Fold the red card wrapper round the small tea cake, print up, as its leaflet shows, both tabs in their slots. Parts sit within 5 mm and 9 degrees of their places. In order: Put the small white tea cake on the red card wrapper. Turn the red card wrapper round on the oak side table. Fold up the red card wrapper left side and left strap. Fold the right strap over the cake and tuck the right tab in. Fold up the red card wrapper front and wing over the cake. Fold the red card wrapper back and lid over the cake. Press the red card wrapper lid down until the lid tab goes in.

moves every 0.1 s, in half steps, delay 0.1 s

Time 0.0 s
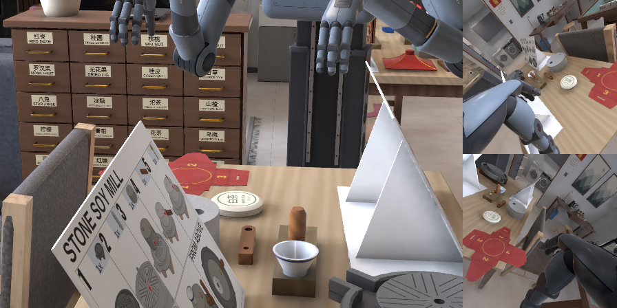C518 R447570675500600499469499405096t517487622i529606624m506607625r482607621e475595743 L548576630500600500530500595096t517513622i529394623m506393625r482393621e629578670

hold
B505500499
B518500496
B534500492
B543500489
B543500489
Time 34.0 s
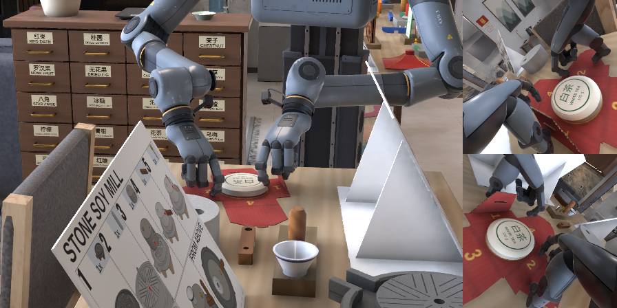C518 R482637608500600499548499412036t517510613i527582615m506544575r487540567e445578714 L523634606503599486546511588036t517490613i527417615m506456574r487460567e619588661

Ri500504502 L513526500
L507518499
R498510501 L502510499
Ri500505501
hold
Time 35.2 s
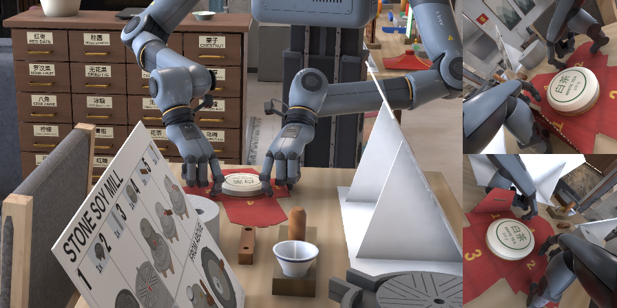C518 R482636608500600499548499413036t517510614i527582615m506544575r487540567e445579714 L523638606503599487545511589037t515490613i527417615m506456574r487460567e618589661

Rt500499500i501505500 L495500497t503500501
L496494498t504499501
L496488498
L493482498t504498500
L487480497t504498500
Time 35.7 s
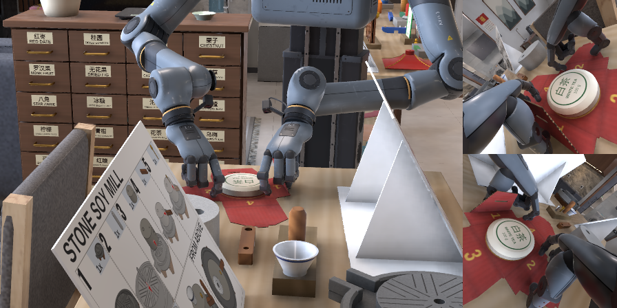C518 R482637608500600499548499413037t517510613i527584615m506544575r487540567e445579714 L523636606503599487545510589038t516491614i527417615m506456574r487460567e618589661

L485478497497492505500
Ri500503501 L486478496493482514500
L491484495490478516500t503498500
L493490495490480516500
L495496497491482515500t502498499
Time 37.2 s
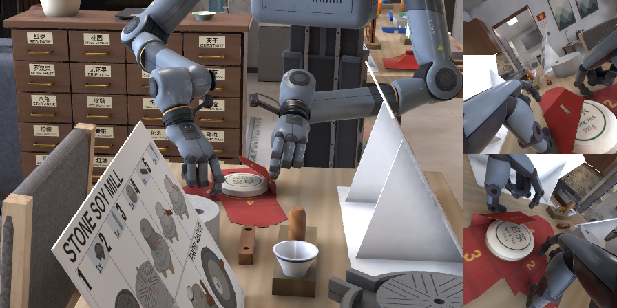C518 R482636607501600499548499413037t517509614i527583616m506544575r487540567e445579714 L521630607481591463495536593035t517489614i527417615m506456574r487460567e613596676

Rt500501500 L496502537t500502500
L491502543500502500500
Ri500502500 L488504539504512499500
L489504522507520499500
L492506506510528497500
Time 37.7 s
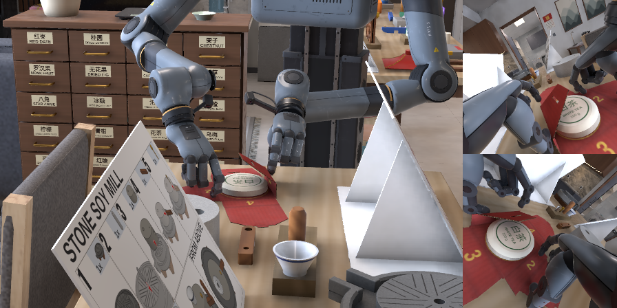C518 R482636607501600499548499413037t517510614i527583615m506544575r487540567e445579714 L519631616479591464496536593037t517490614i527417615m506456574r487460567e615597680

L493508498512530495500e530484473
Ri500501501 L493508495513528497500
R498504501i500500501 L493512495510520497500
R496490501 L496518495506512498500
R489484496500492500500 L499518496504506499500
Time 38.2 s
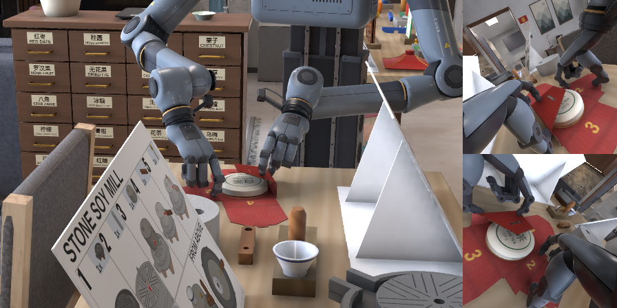C518 R482636608500600499548499413037t517510614i527584615m506544575r487540567e445578714 L518633616475594477517528595037t517490613i527417615m506456574r487460567e620594675

R484486490497476500500i500499500 L500510497i500500501
R477494488496466498500i500499499
R473500486496462498500
R470502486496462498500
R469500484495462497500
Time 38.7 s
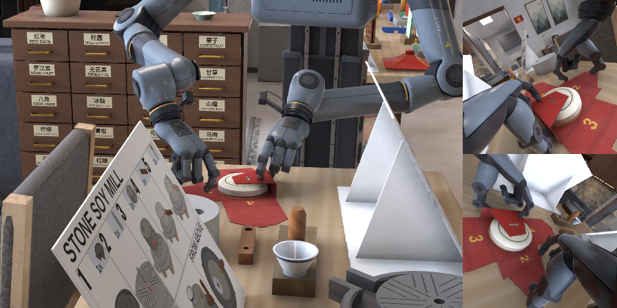C518 R476634605501600497570497428036t517510614i527583615m506544575r487540567e441571707 L517634616475594479520526594037t517490613i527418615m506456575r487460567e621593674

R472500484495462497500 Li500499501
R474504487496464498500
R480510488496472495500
R489516493496486495500
R496516498497498497500
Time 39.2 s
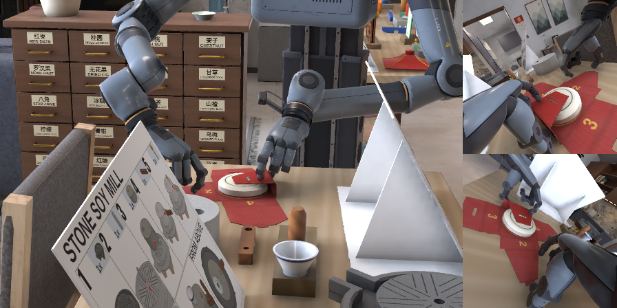C518 R470635601506600492588491452037t517510614i527583615m506544575r487540567e443569699 L517634616475594479520526594037t517490613i527418615m506456575r487460567e621593674

hold
Li500499501
R499508498502500499500
Rt500499501
R500508500
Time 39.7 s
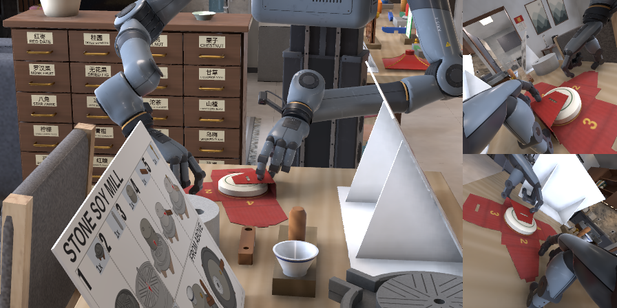C518 R469636601507599492588490453036t518511613i527583615m506544575r487540567e443569699 L517634616475594479520527594037t517490613i527417615m506456574r487460567e621593674

R503508500503500503500t499498501
R507510499506500511500
R512510498506500513500 L500506500
R513510500504500507500
R511508501504500505500
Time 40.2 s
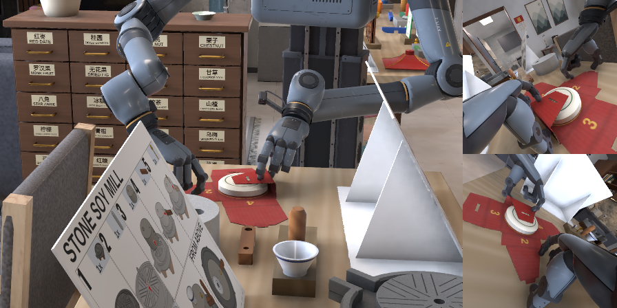C518 R470637601501600495588497453038t516509614i527582615m506544575r487540567e444568698 L517634616475594479520527594037t517490613i527417615m506456575r487460567e621594674

R507508502504502505500
R507506502504502507500t501501500i500502501
R504506502505500509500i500503502
R504504502506500511500i501504502 Li500501500
R504504502506500511500
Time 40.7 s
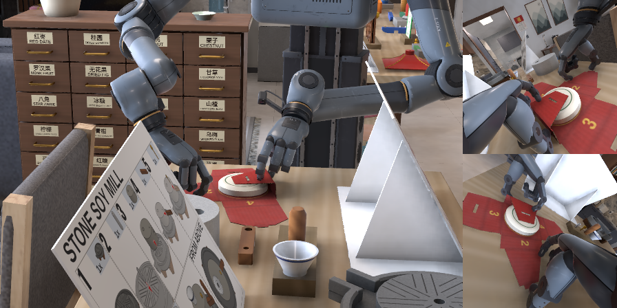C518 R472636601495600499588504452036t517509614i527580614m506544575r487540567e444567696 L517634616475594479520526594037t517490613i527417615m506456574r487460567e621594674

R504506502506500511500i500505502
R505506503505500509500i500506502
R505502503
R501494502499500498500i501507502
R492492499494500489500
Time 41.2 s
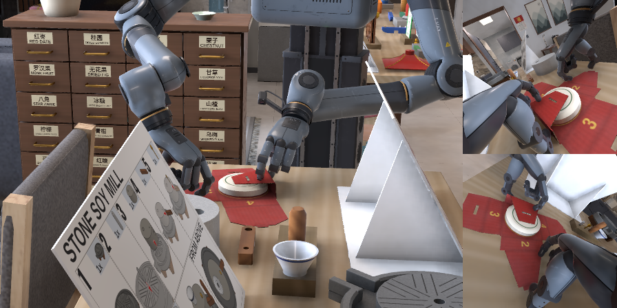C518 R473635602489599502588510453037t517509614i527582616m506544575r487540567e444567696 L517634616475594479520526594037t517490613i527417615m506456575r487460567e621594674

R476494496490500482500i500501500 L502506499i500501500
R475506497493500485500i500497499
R487516497499500498500
R499518498502500506500i500497499 L502506499
hold
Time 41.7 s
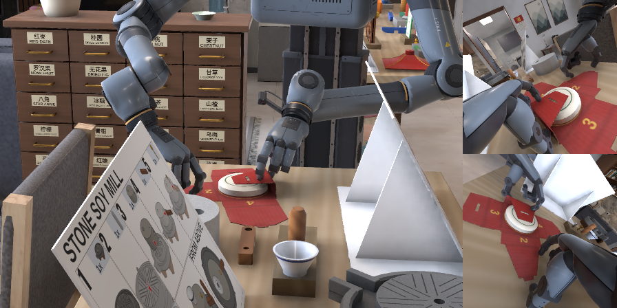C518 R469636601498600497588500453038t517510614i527584616m506544575r487540567e443568697 L517634616475594479520526594037t517490613i527417615m506456575r487460567e621594674

hold
R496508501 Li500502501
hold
hold
R504508502500500497500
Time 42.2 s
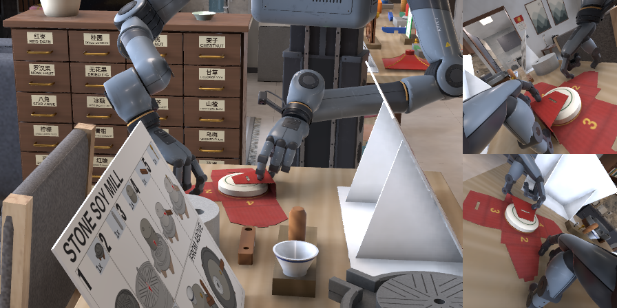C518 R469636601497600497588501453037t517510614i527583615m506544575r487540567e444568697 L517634616475594479520526594037t517490613i527417615m506456575r487460567e621594674

R511510504498500494500
R514510504
R512508505
R511508504504500505500 Li500501500
R507506502505500506500i500503501
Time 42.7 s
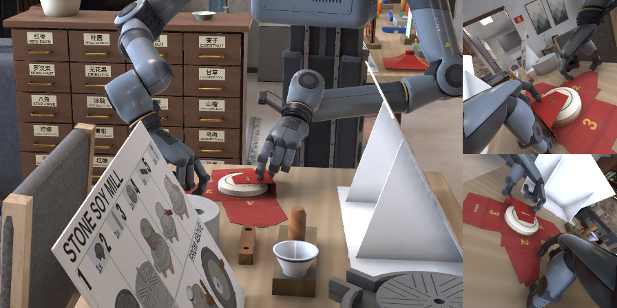C518 R471637601500600496588498453036t517510614i527580614m506544575r487540567e444569698 L517634616475594479520527594037t517490613i527418615m506456575r487460567e621594674

R507506502505500509500
R507506502506500511500t501501499i501505501
R507506502506500511500t501502499i501506502
R504504502506500511500t500501500
R504504502506500511500i501507502
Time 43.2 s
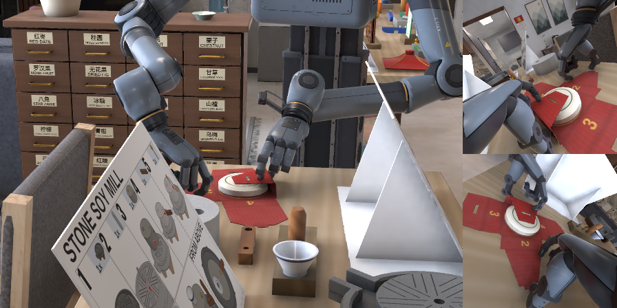C518 R472636601493600500588506452035t517510613i527580614m506544575r487540567e444568696 L517634616475594479520526594037t517490613i527417615m506456575r487460567e621594674

R507504502
R504498502500500500500i501507502
R498492501496500493500
R483492498493500485500i500504501 Li500501501
R473498496492500484500i500498499
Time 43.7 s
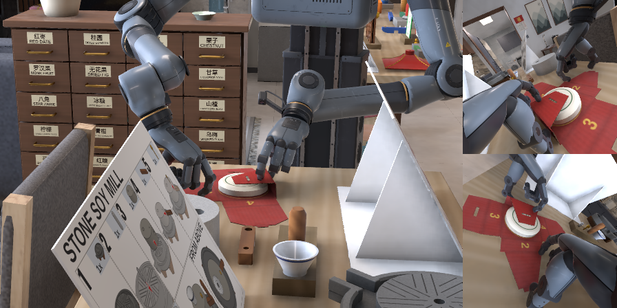C518 R473634602493600500588506452039t517510614i527587617m506544575r487540567e443567697 L517634616475594479520526594037t517490613i527418615m506456575r487460567e621594674

R481510495i500496499
R493520498501500502500i500496499e502498493
R500516500502500506500
Ri500499500
hold
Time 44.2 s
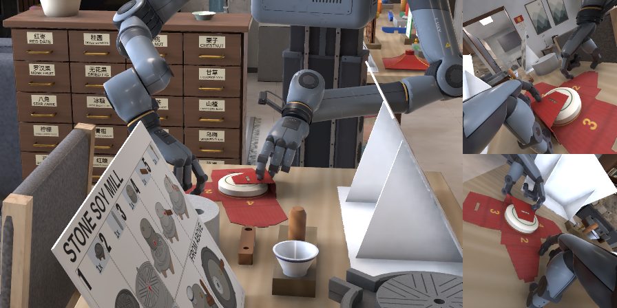C518 R470636601497600497588501452037t517510614i527583615m506544575r487540567e443567697 L517634616475594479520526594037t517490613i527418615m506456575r487460567e621594674

Ri500499500 Li500501500
hold
hold
R504508502500500497500i500498501
R511510504498500494500
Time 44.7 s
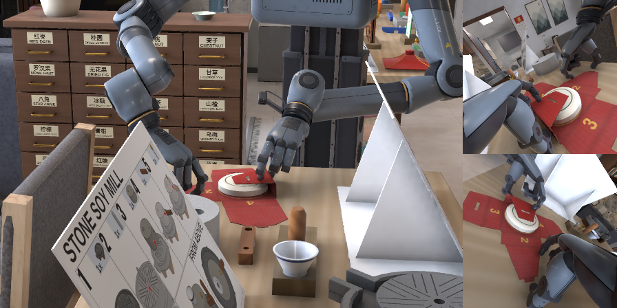C518 R470636601498600497588500452036t517510614i527582615m506544575r487540567e443567697 L517634616475594479520526594037t517490613i527418615m506456575r487460567e621594674

R514508504
R511508504
R508508504504500505500i500503501
R508506504505500509500
R508506504505500509500i500505501
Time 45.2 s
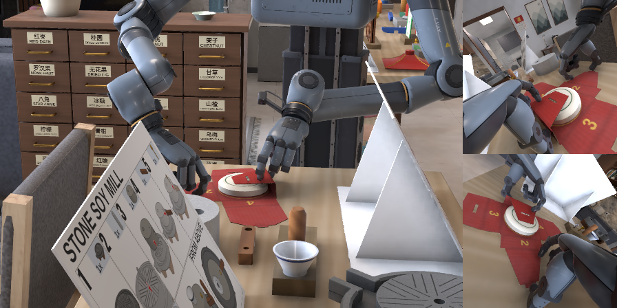C518 R472636601498600497588500452036t516509614i527579614m506544575r487540567e443568698 L517634616475594479520526594037t517490613i527418615m506456574r487460567e621594674

R507506502506500511500 Lt500499500
R507506502506500511500i500506501
R507506502506498511500i501507502
R507504502505498509500
R504504502505500506500i501508502
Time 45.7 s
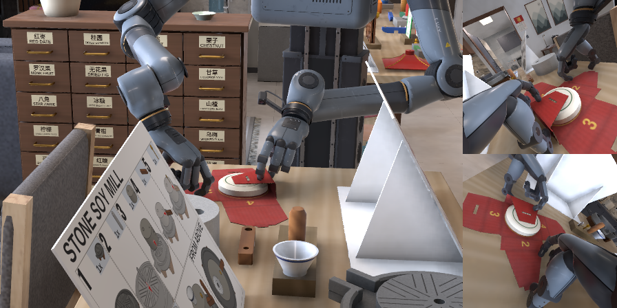C518 R473636602490599501587509452035t517510614i527580615m506544575r487540567e443567696 L517634616475594479520526594037t517490614i527417615m506456574r487460567e621594674

R501498502501500502500
R498492501498500494500i501508501
R485494497493500485500
R473498496490500482500i500498499 Lt500501500
R480510498495500491500i499495499
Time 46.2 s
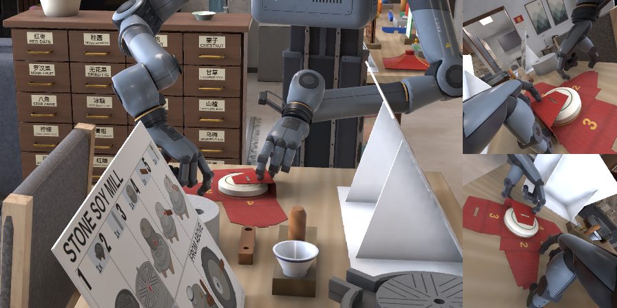C518 R470634601498600497588500452039t517510614i528588616m506544575r487540567e442567698 L517634616475594479520526594036t517490614i527417615m506456575r487460567e621594674

R493518498503500503500
R500514497i500497500
hold
R497506500 Lt500499500
Li500501501
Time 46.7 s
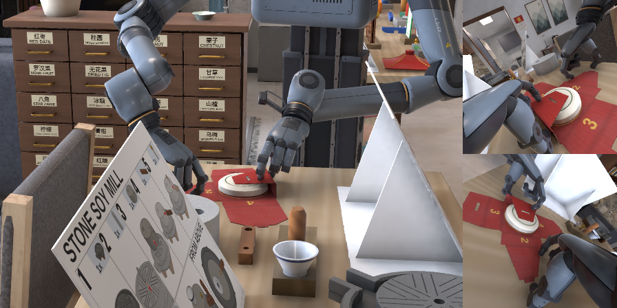C518 R470636601497600498588501452036t517510614i527582615m506544575r487540567e443567697 L517634616475594479520526594037t517490614i527417615m506456575r487460567e621594674

hold
hold
R504508502499500498500
R511510504496500495500
R514510504
R511508504i500503501
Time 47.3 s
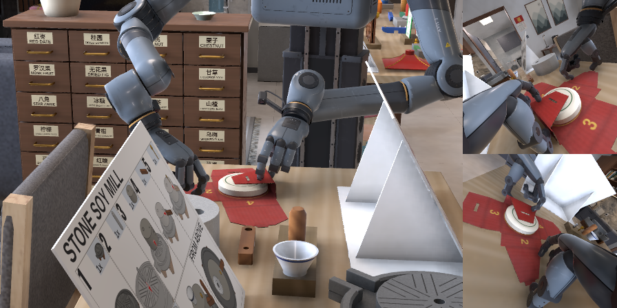C518 R471637601500600496588498452035t517510614i527580614m506544575r487540567e443568698 L517634616475594479520527594036t517490614i527418615m506456575r487460567e621594674

R510508502504500505500
R510506502505500506500t501500500i500504502 Li500501500
R507506502505500509500i500505502
R507506502506500511500i501506502
R507506502506500511500 Lt501501500
